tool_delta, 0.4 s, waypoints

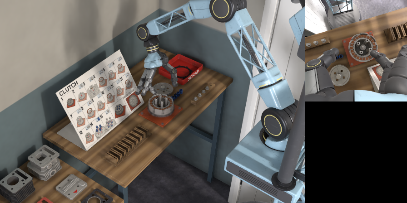R 63 1359 1714, 27 85 -44, -85 -1 -53, 94, tips 0 -64 176, 30 125 157, 0 53 178, -30 125 157. Base. Camera 1486, 1 65 76, 100 -1 0

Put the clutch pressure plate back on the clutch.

R479469486483484529470t500513500i500499501m500481483r500500501 B500500500
